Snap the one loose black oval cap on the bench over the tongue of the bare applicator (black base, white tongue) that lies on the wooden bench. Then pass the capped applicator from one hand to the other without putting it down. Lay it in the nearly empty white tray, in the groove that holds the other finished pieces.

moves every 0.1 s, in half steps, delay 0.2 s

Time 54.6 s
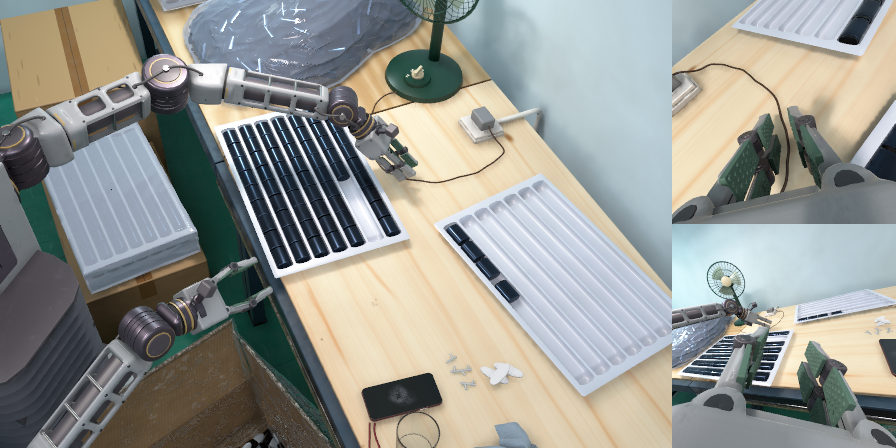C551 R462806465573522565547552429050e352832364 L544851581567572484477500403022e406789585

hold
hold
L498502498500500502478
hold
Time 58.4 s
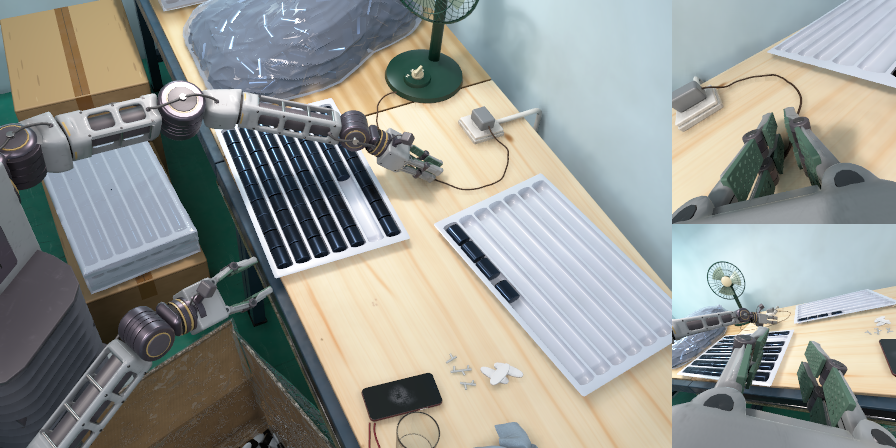C551 R461805465573522565547552429050e352832364 L561852583584553497497500400021e414796573

hold
L491486496500500498540
L489476496500500498540
L484458500500500500540e493470516
L477446499500500500528
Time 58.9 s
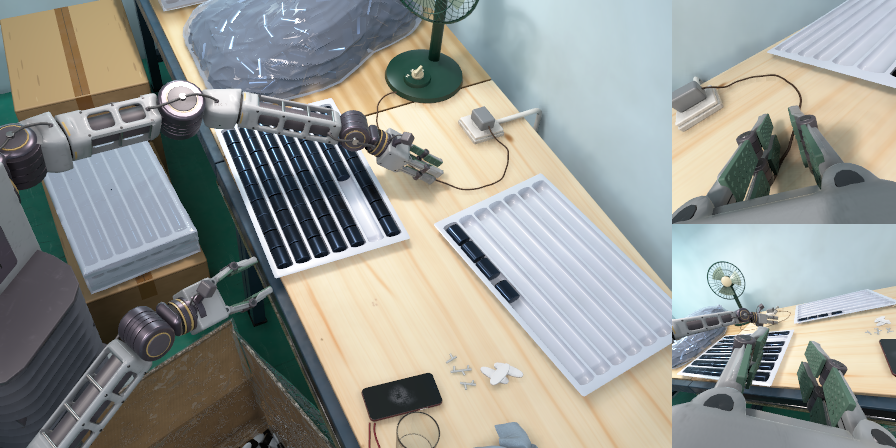C551 R462806465573522565547552429050e352832364 L560852582585553497497500400027e414795574

L467436501
L461434500e465468547
L455428500
L449422499
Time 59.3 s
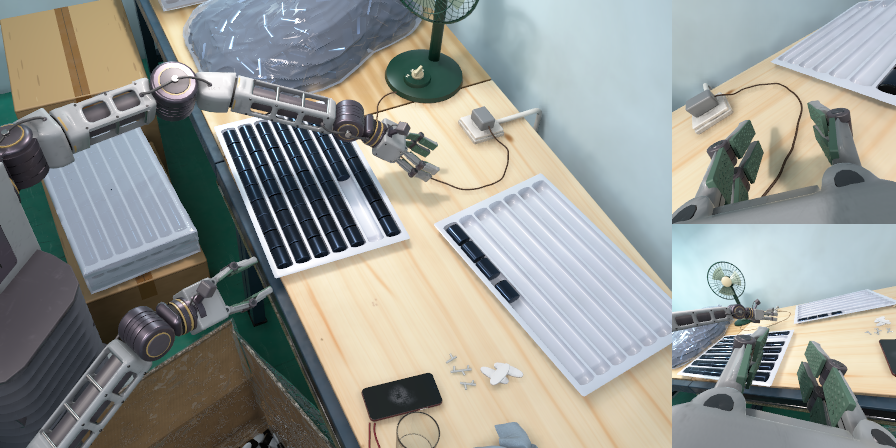C551 R461805465573522565547552429050e352831364 L557843583585553497497500400070e409786581

L443416500
L440412499500500500500
L442412498
L453428500
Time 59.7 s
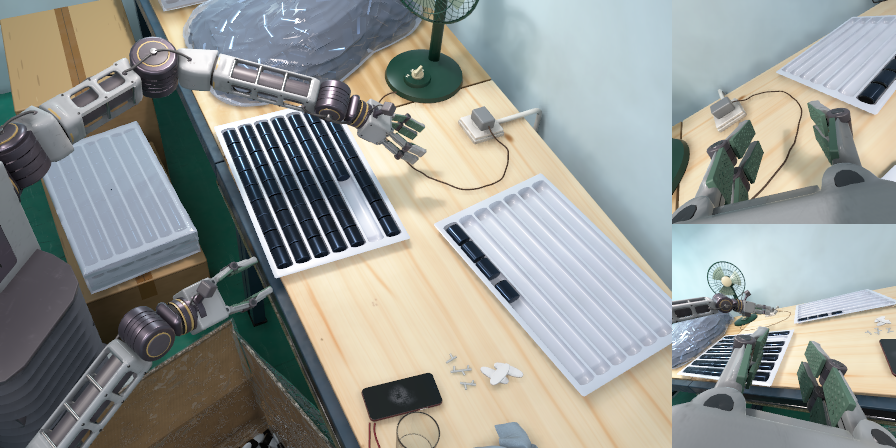C551 R461806465573522565547552429050e352831364 L547828583585553497497500400070e398781593

L467450501
L484474500
L493486497500500500500
hold
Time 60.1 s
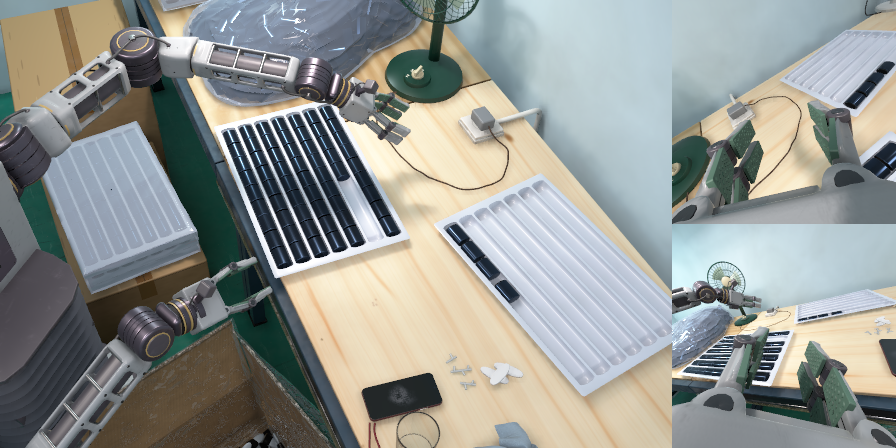C551 R461805465573522565547552429050e352831364 L537813583585553497497500400070e388782601

hold
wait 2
L498498498
L500498498
hold
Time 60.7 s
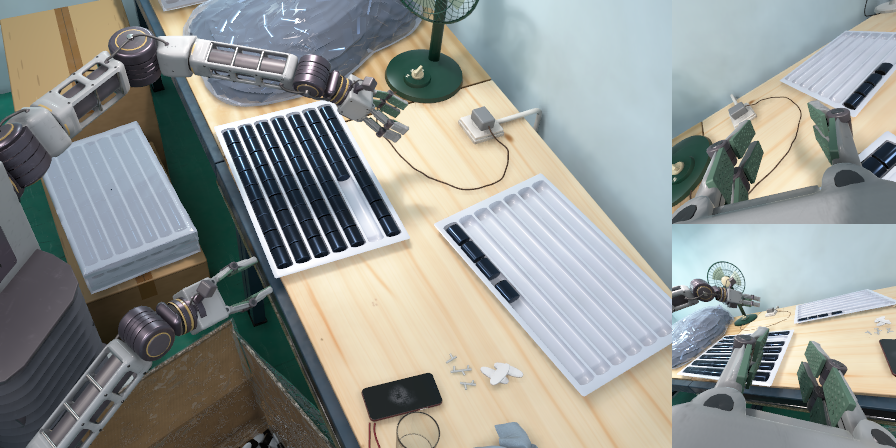C551 R461805465573522565547552429050e352831364 L537813583585553497497500400070e388782601

hold
hold
hold
hold
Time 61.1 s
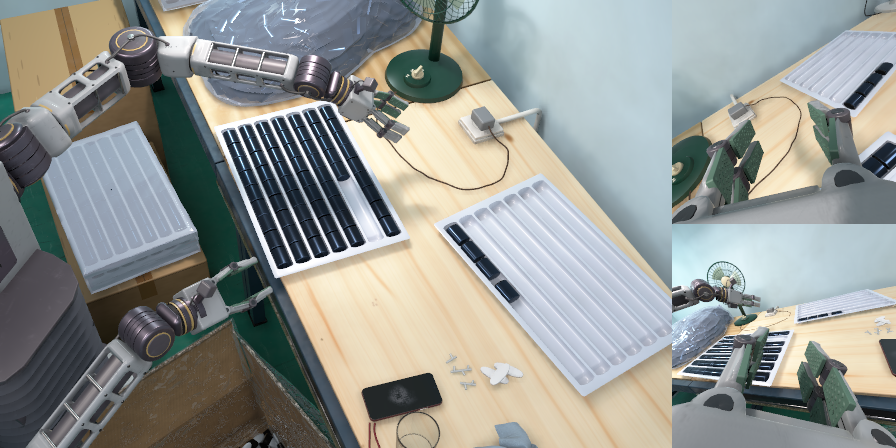C551 R461805465573522565547552429050e352831364 L537813583585553497497500400070e388782601

hold
hold
hold
hold
